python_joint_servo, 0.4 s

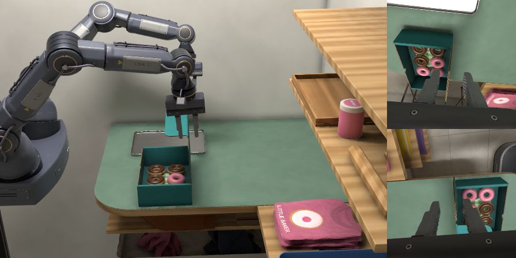R joints -6 42 2 62 -19 75 -78, 603 -183 289, 7 6 -100, -100 0 -7, 35. L joints 19 48 28 60 -16 75 -85, 605 203 247, 0 -43 -90, 100 1 0, 35. Torso joints 576. Base. Camera 605 -1617 1000, 1 90 -44, 100 -2 -2
right.servo_j([-0.111, 0.737, 0.036, 1.086, -0.336, 1.304, -1.361])
right.gripper.move(0.035)
left.servo_j([0.325, 0.846, 0.486, 1.046, -0.274, 1.313, -1.482])
left.gripper.move(0.035)
torso.move(0.576)
base.move(0.000, 0.000, 0.000)

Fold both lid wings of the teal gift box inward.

right.servo_j([0.122, 0.770, 0.158, 1.081, -0.117, 1.270, -1.563])
